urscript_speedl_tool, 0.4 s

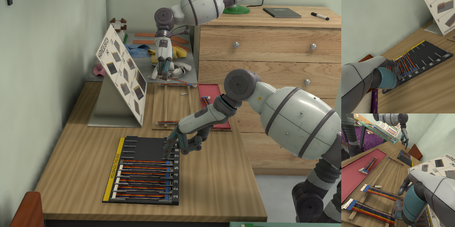R -7 637 1700, 0 100 -5, -11 -5 -99, 7, tips 24 38 134, 26 77 135, 9 55 80. L 81 620 1038, 2 100 -1, 100 -2 2, 0, tips 44 -96 117, 40 -136 150, 7 -50 81. Base. Camera 697, 1 42 91, 100 -3 0

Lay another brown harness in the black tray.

speedl(in_tool([0.014, 0.186, -0.041, 0.00, 0.00, 0.00]), a=5) # right
rq_move(255) # right
set_thumb([0.000, 0.000, 0.000]) # right
set_index([0.000, 0.000, 0.000]) # right
set_middle([0.000, 0.000, 0.000]) # right
speedl(in_tool([0.000, 0.000, 0.000, 0.00, 0.00, 0.00]), a=5) # left
rq_move(255) # left
set_thumb([0.000, 0.000, 0.000]) # left
set_index([0.000, 0.000, 0.000]) # left
set_middle([0.000, 0.000, 0.000]) # left
set_base([0.000, 0.000, 0.000])
